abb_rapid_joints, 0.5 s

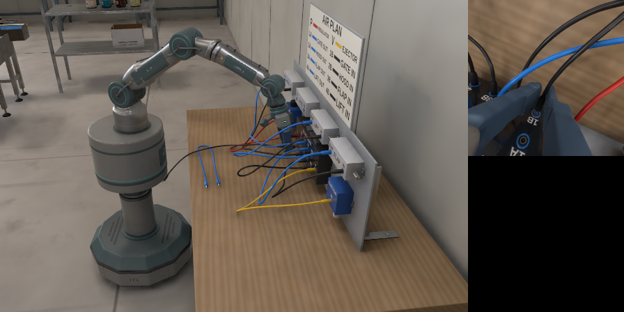R joints 27 47 66 -4 49 -33, 704 -354 867, 24 -18 -95, -12 97 -21, 10. Torso joints 50. Base. Camera 487 -1783 1663, 1 87 -50, 100 -1 -1
MoveAbsJ [26.7,47.4,66.4,-4.0,48.8,-32.8], vmax, fine, tool0;
g_MoveTo 9.7;
Set_torso [49.6];
Set_base [0.0,0.0,0.0];

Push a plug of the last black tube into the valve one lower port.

MoveAbsJ [26.6,48.2,65.5,-4.0,48.9,-32.6], vmax, fine, tool0;
g_MoveTo 0.0;
